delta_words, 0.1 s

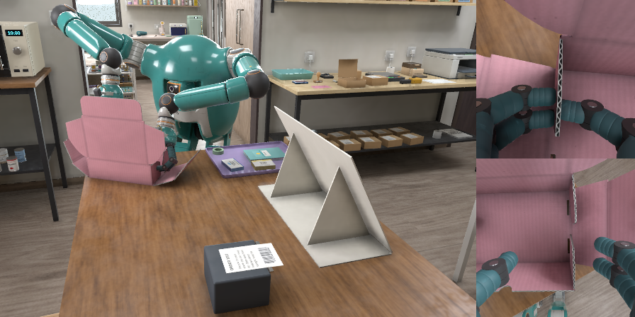R -433 402 1239, -4 96 -27, -98 2 21, 76, tips 0 -47 145, 12 46 147, -12 46 147. L -255 512 1130, -12 84 -53, -98 -1 20, 0, tips 0 9 128, 12 -6 130, -12 -6 130. Base. Camera 545, 1 38 93, 100 -2 0

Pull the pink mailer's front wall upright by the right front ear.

R down 1 near 1 open 1t500500500i500500500m500500501 L down 5 tipaway 0t500489492i500510494m500511492 B500500500
